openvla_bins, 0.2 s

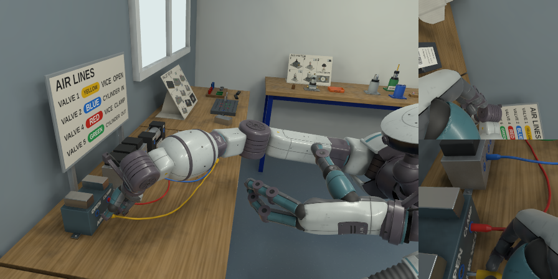R -310 243 905, -62 77 12, 22 3 97, 0, tips 23 44 133, 27 70 136, 9 56 77. L 142 55 534, -40 -54 74, 87 -48 12, 119, tips 21 14 152, 30 -130 154, 6 -130 154. Base. Camera 657, 5 -91 -41

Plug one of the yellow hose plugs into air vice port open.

127 128 128 128 129 130 1 128 128 128 128 128 128 128 128 128 128 128 128 128 128 128 255 128 128 128 128 128 128 128 128 128 128 128 128
